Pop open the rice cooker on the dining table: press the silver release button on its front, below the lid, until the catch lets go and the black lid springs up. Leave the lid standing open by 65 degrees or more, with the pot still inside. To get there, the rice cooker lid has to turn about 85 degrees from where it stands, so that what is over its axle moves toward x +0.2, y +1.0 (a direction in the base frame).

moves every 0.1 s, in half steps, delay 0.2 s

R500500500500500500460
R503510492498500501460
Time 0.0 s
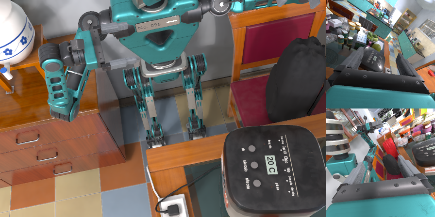C560 R462674405594515529523534409094e392737392 L575665418510526404408466481094e604713488

R509526479497502503460
R515546463496504506500
R521564450495506509460
R524576443494508511460
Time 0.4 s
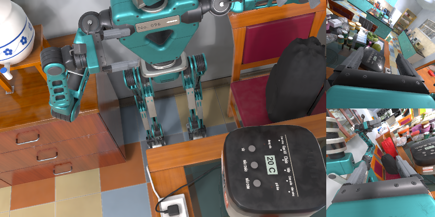C560 R463678401594517528522533408080e392739392 L575665418510526404408466481094e604713488

R527582439492508512460
R528584437492508512460
R528586437492510512460
R529586438492510512461e511532515
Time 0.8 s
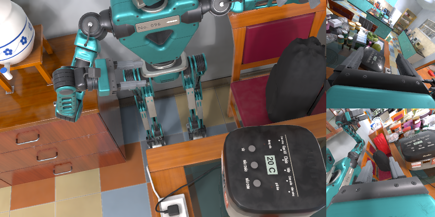C560 R468693391594525523515530406048e392746396 L575665418510526404408466481094e604713488

R531584438492508512500
R531584440492508512500
R531584440492508512500
R532586441492508512500
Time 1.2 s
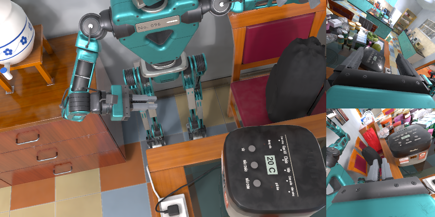C560 R476714375593535515506525403008e394753399 L575665418510526404408466481094e604713488

R534586441490510513500
R534586441492510512500
R535584442492508512500
R536584446492508512500e529514503
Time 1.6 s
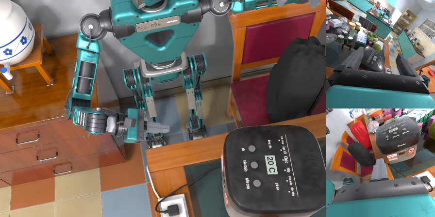C560 R483733362590544506498518402000e396756401 L575665418510526404408466481094e604713488

R539584447491510510500
R542586450491510510500
R543586452492510512500
R546584455492508512500
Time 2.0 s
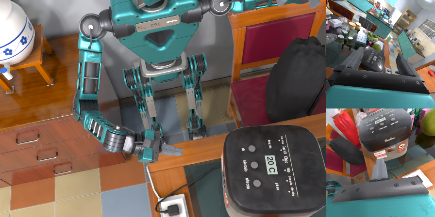C560 R492752350586551498491512401000e402759401 L575665418510526404408466481094e604713488

R550584460492508512500
R549576467491510510500
R547564477493508509500
R540550486494506507500
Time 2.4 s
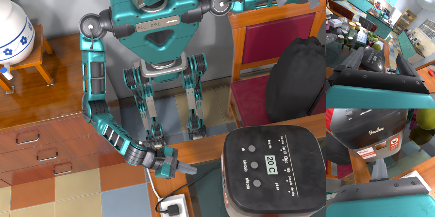C560 R502771341580559490484505401000e411760400 L575665418510526404408466481094e604713488

R531534492495506504500
R518520497
hold
hold
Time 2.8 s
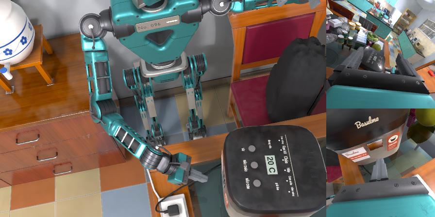C560 R510781338577562484480500402000e418761401 L575665418510526404408466481094e604713488

R500500500
hold
R504500500
R520500501e522500500
R534500499
R539502499
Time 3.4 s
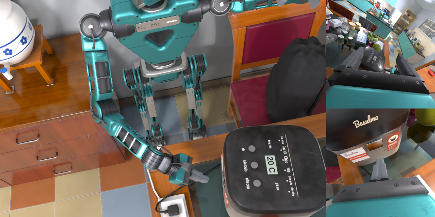C560 R511782338577562484480500402000e419761401 L575665418510526404408466481094e604713488

R536502498
R532500500
R528498499
R522500500
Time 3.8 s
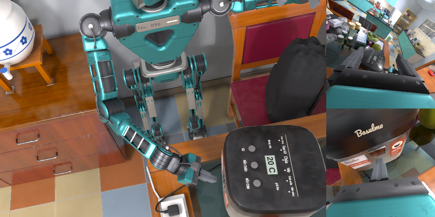C560 R518782338577562484480500402000e426759400 L575665418510526404408466481094e604713488

R517500499
R515500500
R515500500500500500500
R516498502
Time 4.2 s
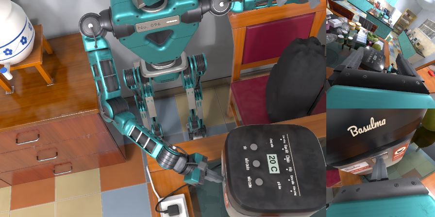C560 R523782338577562484480500402000e430758400 L575665418510526404408466481094e604713488

hold
hold
R498496505
R476492505499498498540
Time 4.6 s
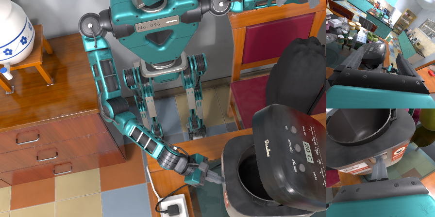C560 R523782337576563484479500402000e431757399 L575665418510526404408466481094e604713488

R444488501500500500540
R424478499500500500540
R418464499500500500540e437510504
R423452501502500499540
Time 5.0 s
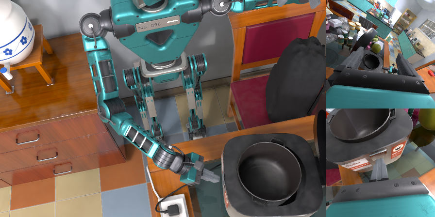C560 R517780338577562484480500402003e425759400 L575665418510526404408466481094e604713488

R435448501502498499540
R448452500500498500540
R463460500500500500540
R477468501500500500540
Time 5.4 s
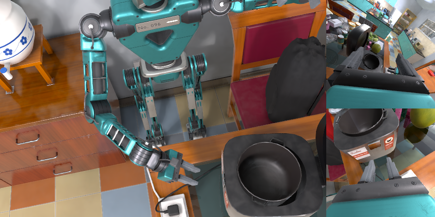C560 R501771338577562484480500402039e412759400 L575665418510526404408466481094e604713488

R489484500500500500537
R497496499
hold
hold
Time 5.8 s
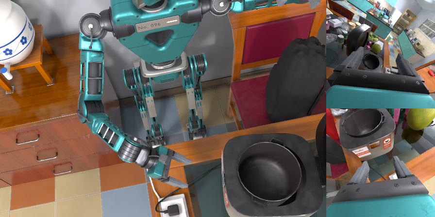C560 R495764338577562484480500402075e408757399 L575665418510526404408466481094e604713488

hold
hold
hold
hold
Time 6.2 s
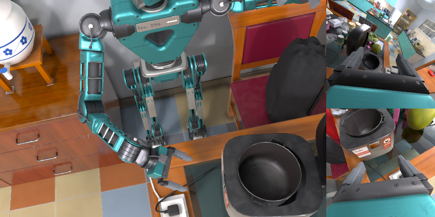C560 R495764338577562484480500402094e408757399 L575665418510526404408466481094e604713488

hold
hold
hold
hold
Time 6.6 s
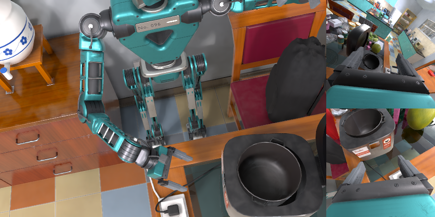C560 R495764338577562484480500402094e408757399 L575665418510526404408466481094e604713488

hold
hold
hold
hold
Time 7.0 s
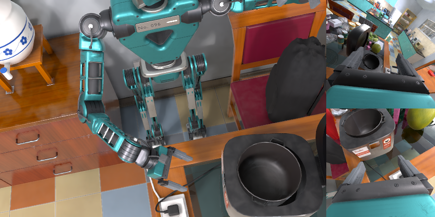C560 R495764338577562484480500402094e408757399 L575665418510526404408466481094e604713488

done
